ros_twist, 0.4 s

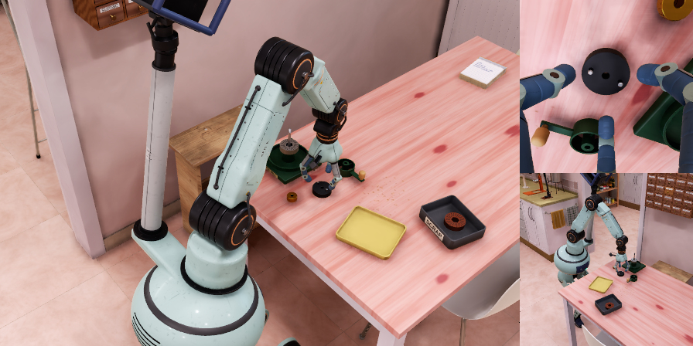R 395 96 797, 0 0 -100, 11 99 0, 65, tips 0 -41 146, 35 20 146, -36 20 147. Base. Camera -628 -840 2056, 48 57 -67, 77 -64 0

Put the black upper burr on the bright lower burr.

twist: {linear: {x: 0.000, y: -0.002, z: -0.082}, angular: {x: 0.00, y: 0.00, z: 0.00}}
gripper: {position: 0.066}
thumb: {thumb_x: 0.000, thumb_y: 0.000, thumb_z: 0.000}
index: {index_x: 0.000, index_y: 0.000, index_z: 0.000}
middle: {middle_x: 0.000, middle_y: 0.000, middle_z: 0.000}
cmd_vel: {linear: {x: 0.000, y: 0.000}, angular: {z: 0.000}}
